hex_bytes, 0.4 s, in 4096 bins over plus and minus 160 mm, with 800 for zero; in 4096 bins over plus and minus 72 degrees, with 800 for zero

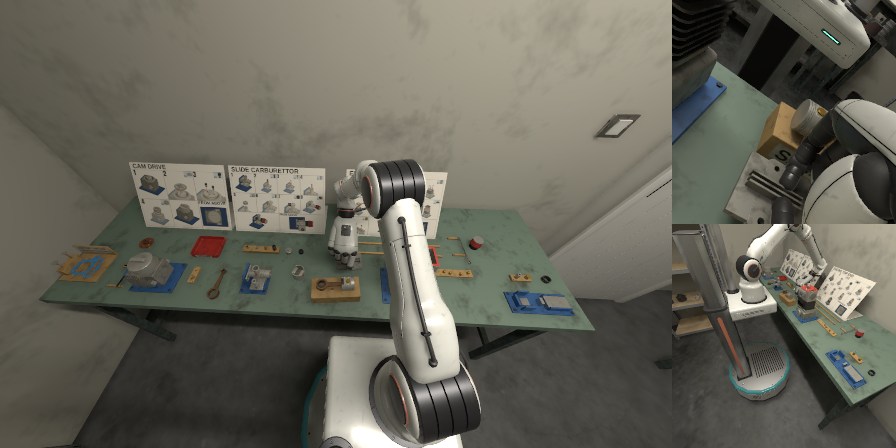R 52 790 477, 0 100 -7, -9 -7 -99, 1, tips 24 50 154, 26 81 157, 9 64 89, -15 60 80, -31 59 72. Base. Head 3 49. Camera 1634, 0 76 65, 100 0 0

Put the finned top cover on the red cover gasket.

8F288B4A4800800800FF8800800800800800800800800800800800800800800800800800800800800
